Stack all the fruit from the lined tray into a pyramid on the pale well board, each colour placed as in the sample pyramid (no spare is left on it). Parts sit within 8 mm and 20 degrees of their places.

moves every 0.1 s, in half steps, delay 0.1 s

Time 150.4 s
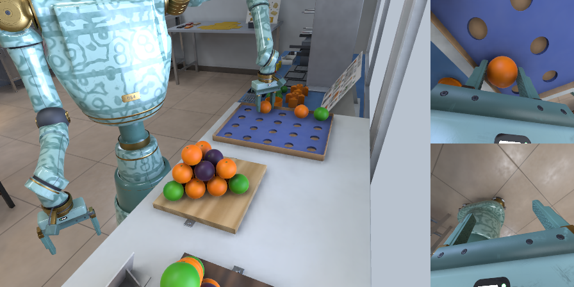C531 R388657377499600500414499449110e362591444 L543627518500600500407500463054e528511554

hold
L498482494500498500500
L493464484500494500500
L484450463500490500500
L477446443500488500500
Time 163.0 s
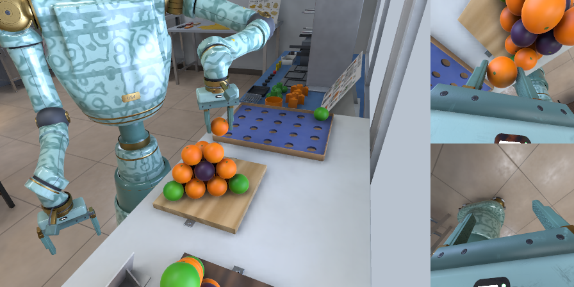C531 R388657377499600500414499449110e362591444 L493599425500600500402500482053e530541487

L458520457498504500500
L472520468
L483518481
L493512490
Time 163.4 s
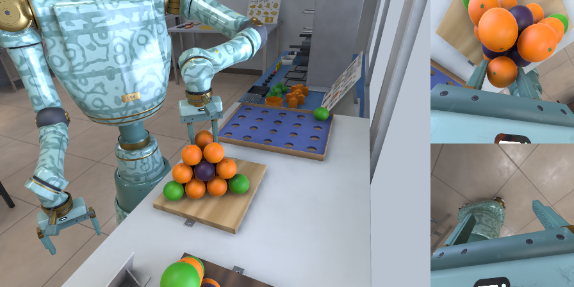C531 R388657377499600500414499449110e362591444 L483603415500600501401501484053e523544475

L498506496
hold
hold
L500500500500500500515
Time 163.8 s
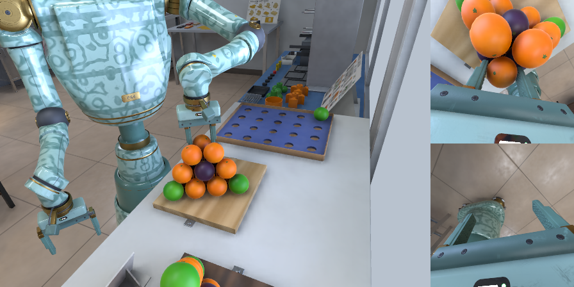C531 R388657377499600500414499449110e362591444 L482605413500600500401500484053e521545474

hold
hold
hold
L498488504500498500500
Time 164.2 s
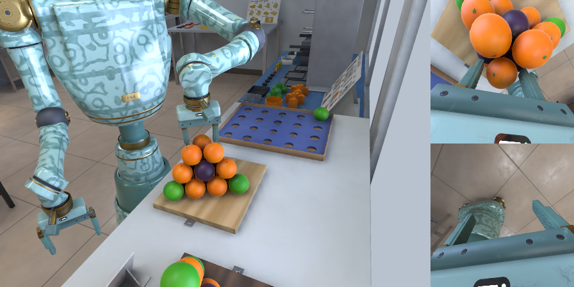C531 R388657377499600500414499449110e362591444 L482605413500600500401500484068e521545474

L500470508500494500500
L503450514498488498500
L509432521496482496500
L524428533496478496500
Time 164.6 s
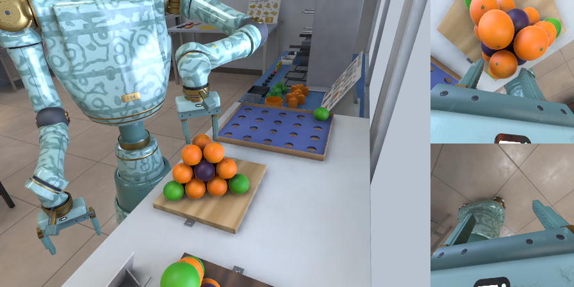C531 R388657377499600500414499449110e362591444 L482597415501600499402501478068e523541474

L547436551496474496500
L566454562496472496500e546466575
L580472569496472496500e541476589
L586488569498472494500e534482596
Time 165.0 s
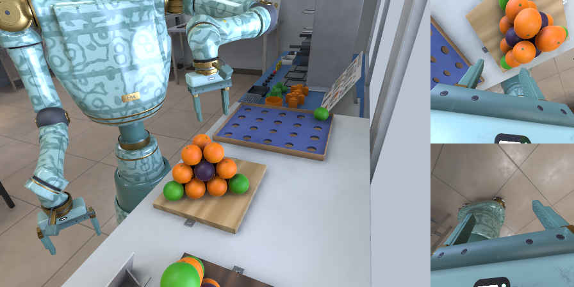C531 R388657377499600500414499449110e362591444 L493585426505600496408503460068e532532484

L588498567498472494500
L588506567496472494500
L588512567496472494500
L588516565496472496500
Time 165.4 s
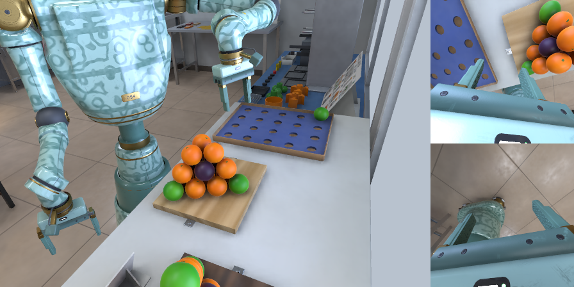C531 R388657377499600500414499449110e362591444 L511585440510599495418505442068e538528505

L588518563496472496500
L586520563496472494500
L586522563496474494500
L587526561496474494500
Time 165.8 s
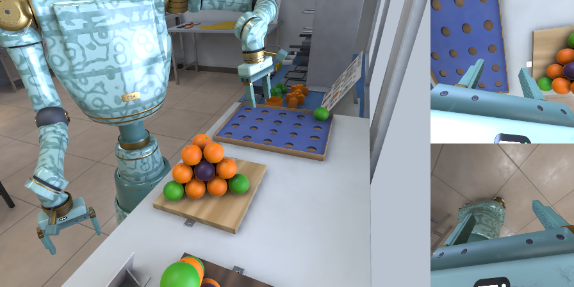C531 R388657377499600500414499449110e362591444 L530590453514599494432506427068e538525524

L587528561496472494500
L587530561494472494500
L587530559494472494500
L587530559496472494500
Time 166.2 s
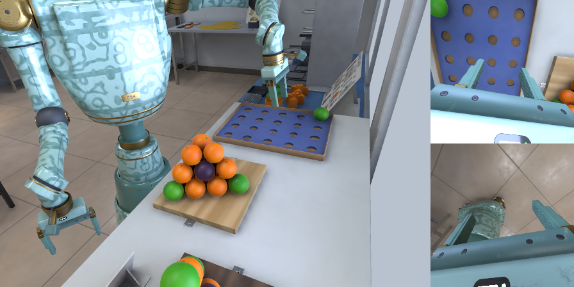C531 R388657377499600500414499449110e362591444 L549596466520598494448505415068e535521537

L587532559496474494500
L587534559496474494500
L585536559494472494500
L585538557494472494500
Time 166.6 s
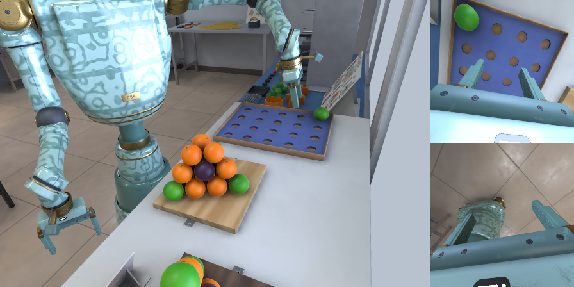C531 R388657377499600500414499449110e362591444 L567603479524597496466504406068e534519543

L585538557496472494500
L577538551496474494500
L566534544496474494500
L552528533496478496500
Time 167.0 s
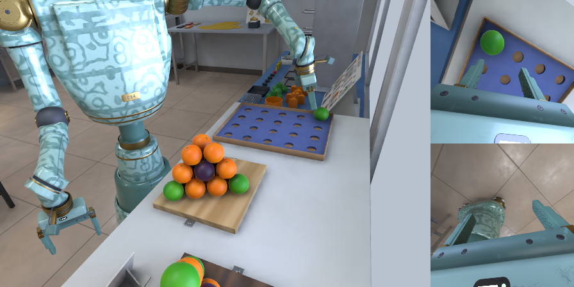C531 R388657377499600500414499449110e362591444 L584611490529596498486502401068e534521543

L537522522496484496500
L521512511498490498500
L508504504
hold
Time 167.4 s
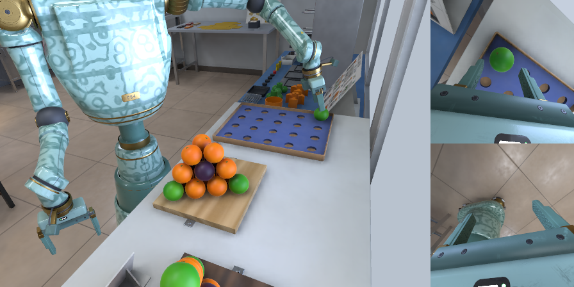C531 R388657377499600500414499449110e362591444 L592615495530595499497500400068e534524541

hold
L504520500
L512538503
L516548503
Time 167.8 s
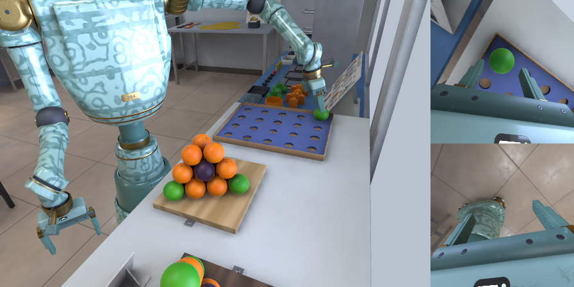C531 R388657377499600500414499449110e362591444 L592618495530595499496500400068e534525540

L516546501
L512534501
L506520500
L502508500
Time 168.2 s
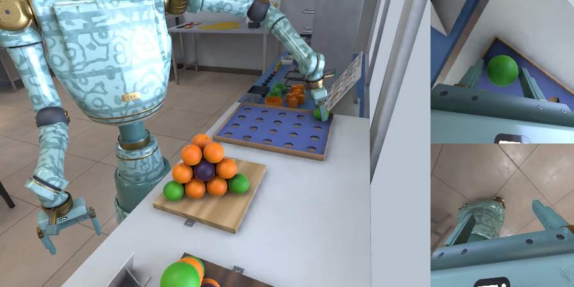C531 R388657377499600500414499449110e362591444 L596626495530595499497500400068e535531534

hold
hold
L500504500498500500483
hold
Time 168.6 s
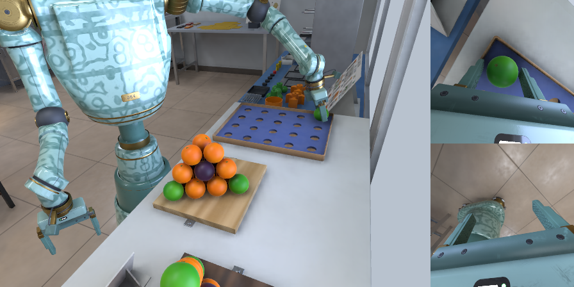C531 R388657377499600500414499449110e362591444 L595627495531595500497501400068e535532534

hold
hold
hold
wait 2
L494482496500504500500
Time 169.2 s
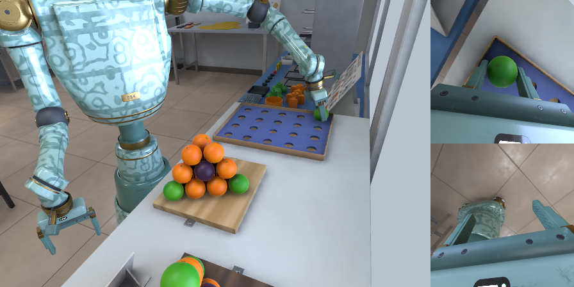C531 R388657377499600500414499449110e362591444 L595627495531595499497500400053e535532534

L485464487502508502500
L468450472502514504500
L450444459504520504500
L433444448504524504500
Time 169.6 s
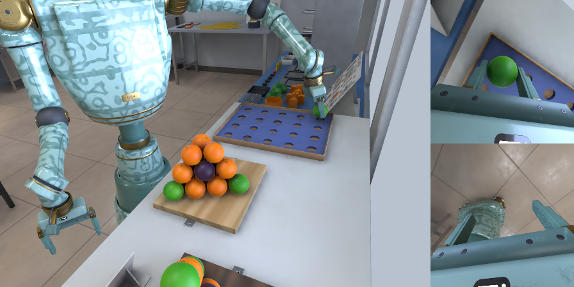C531 R388657377499600500414499449110e362591444 L592621492529596498491501400053e535528537

L422446437504524506500
L416450431504526506500
L412454429506526506500
L410458429506526508500e507496482
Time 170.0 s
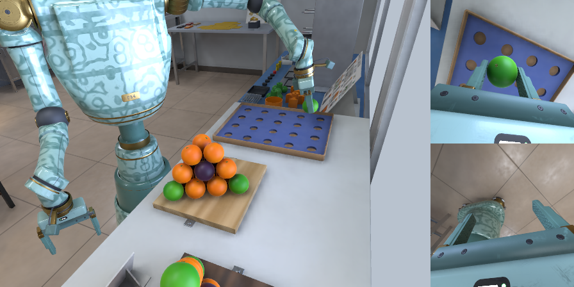C531 R388657377499600500414499449110e362591444 L575609478525597496471504404053e535523539

L410460429504526508500
L410462429504526506500
L408466428504526506500
L408468427504526506500
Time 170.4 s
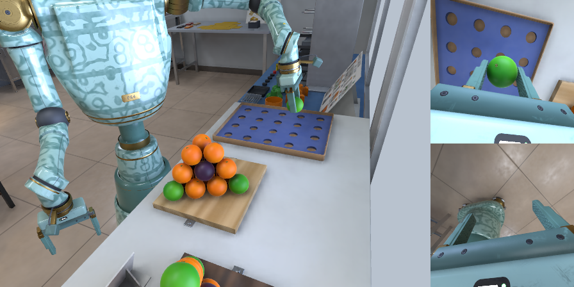C531 R388657377499600500414499449110e362591444 L558602465521598495455505411053e536523535

L410470429506526506500
L410472429506526506500
L408474427504526508500
L408476427504526508500e503510418
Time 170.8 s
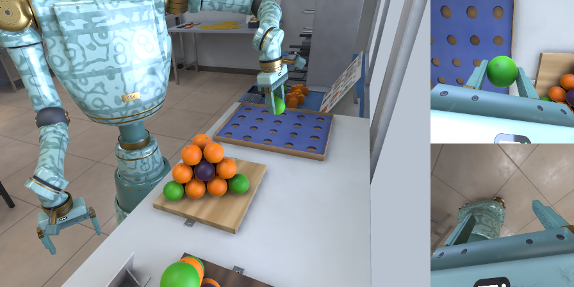C531 R388657377499600500414499449110e362591444 L537595448515599495437506422053e538528519

L408476428504526506500
L410478429504526506500
L408482428504526506500
L408486428506526506500
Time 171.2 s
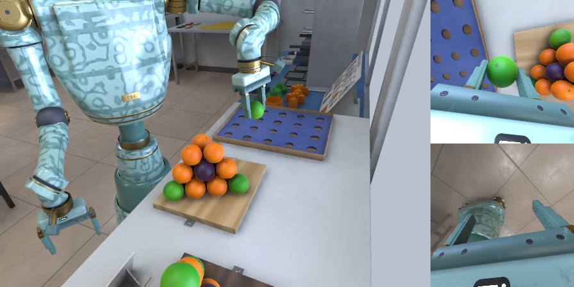C531 R388657377499600500414499449110e362591444 L517590432509599496423504436053e537530500

L408488428506526506500
L408492427504526506500
L408498430502526506500
L419504439502526506500
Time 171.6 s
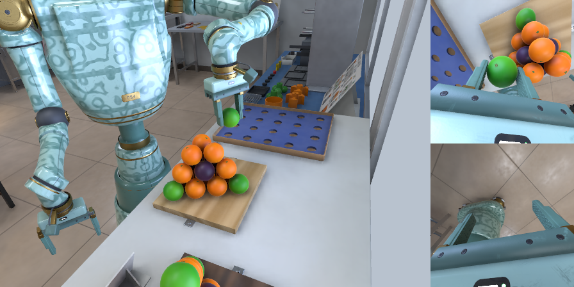C531 R388657377499600500414499449110e362591444 L500588419505600498414503450053e532531484

L433510450504522506500
L450516463502518504500
L465520474500512502500
L479518485500506502500
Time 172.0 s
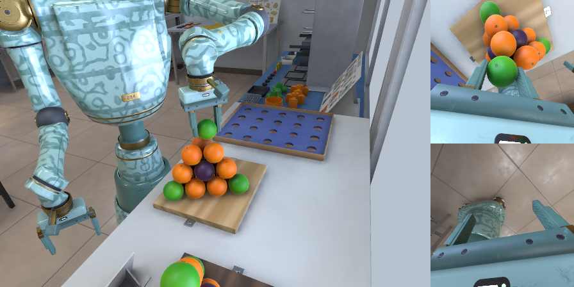C531 R388657377499600500414499449110e362591444 L486590408501600500406501465053e523533469

L490512491
L496506498
hold
hold
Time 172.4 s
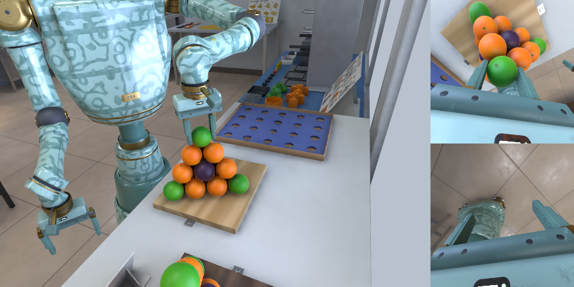C531 R388657377499600500414499449110e362591444 L483594405500600500405500467053e520536467

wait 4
L500498502
hold
hold
hold
L500500502500500500515
hold
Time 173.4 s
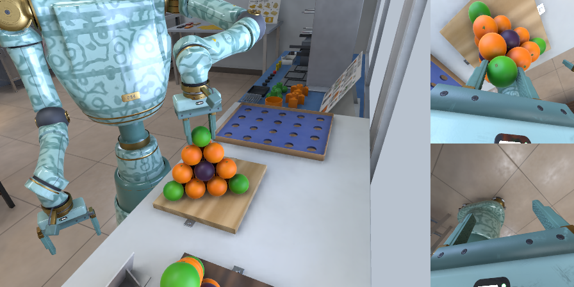C531 R388657377499600500414499449110e362591444 L483593406500600500406500467053e521536467

hold
hold
L500490500
L500474500
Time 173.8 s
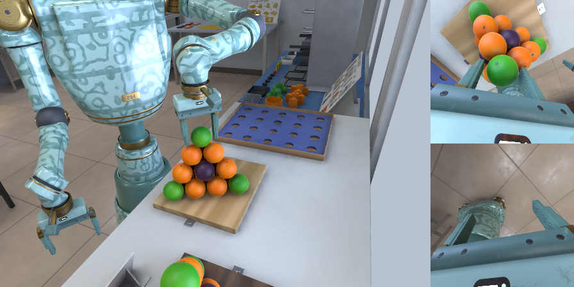C531 R388657377499600500414499449110e362591444 L483593406500600500405500467068e521536467

L502454504
L505438512
L508434533500500500540
L513438555500500500540e534462536
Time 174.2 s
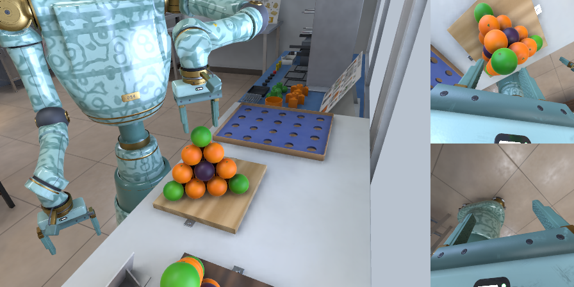C531 R388657377499600500414499449110e362591444 L483583407500600500406500467069e523530467

L518448573502500500528e539470552
L521462585
L521472589
L521482593
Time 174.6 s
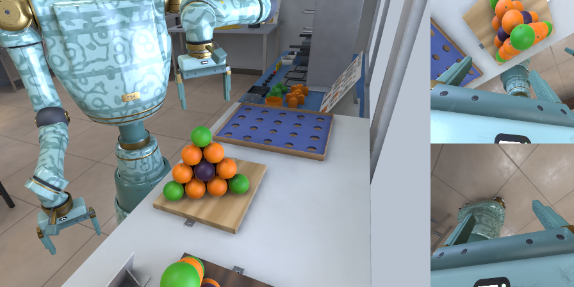C531 R388657377499600500414499449110e362591444 L488573425500600500406500467110e533522482

L521488587
L520492577
L515496559
L510498543
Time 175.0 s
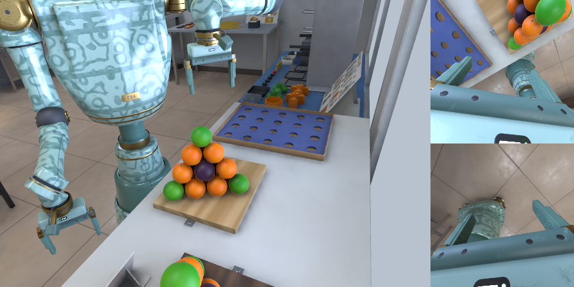C531 R388657377499600500414499449110e362591444 L491571440500600500405500467110e537520494

L504500526
hold
hold
L500500500500500500500
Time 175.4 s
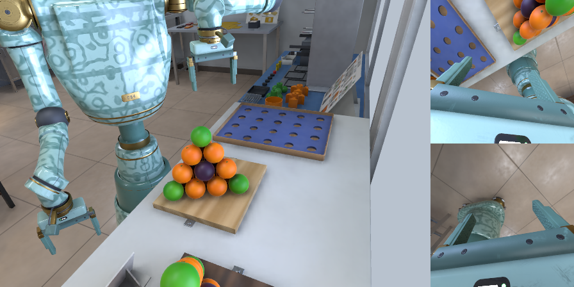C531 R388657377499600500414499449110e362591444 L492571445500600500405500467110e538519500

hold
hold
hold
hold
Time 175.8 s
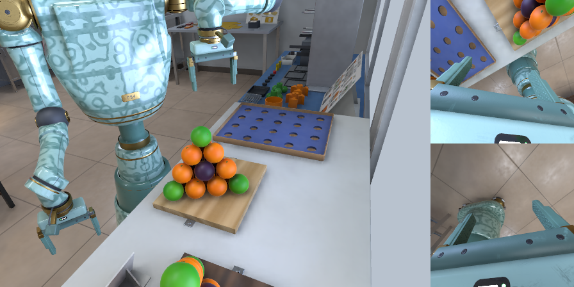C531 R388657377499600500414499449110e362591444 L492571445500600500405500467110e538519500

hold
hold
hold
hold
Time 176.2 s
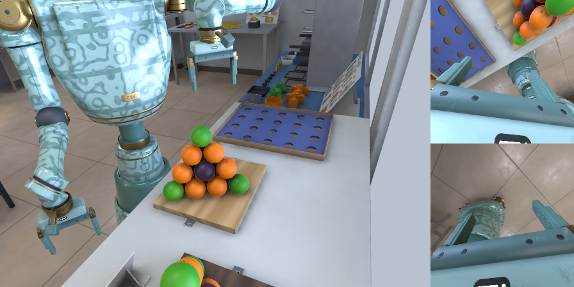C531 R388657377499600500414499449110e362591444 L492571444500600500405500467110e538519500

done
